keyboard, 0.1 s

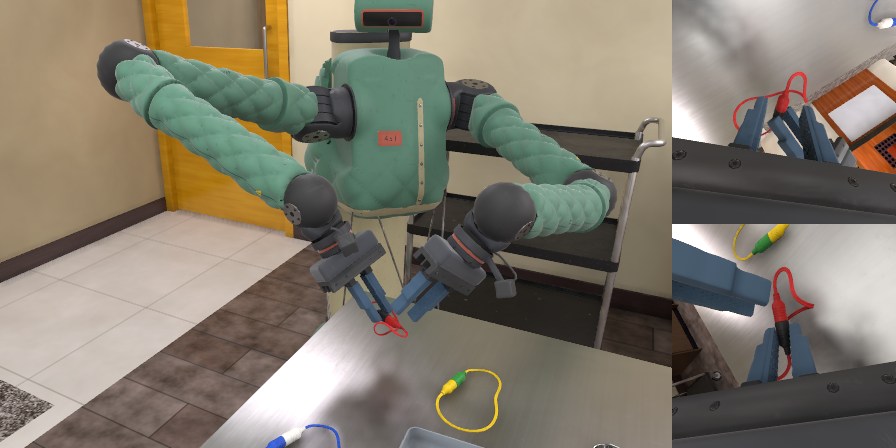R 70 464 779, 53 82 -21, -75 35 -56, 14. L 112 447 756, -64 76 -4, -66 -58 -48, 36. Camera 536, 0 37 93, 100 0 0

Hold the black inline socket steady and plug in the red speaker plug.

R> d1 f2 k1 j1 x13 L> d12 r17 s3
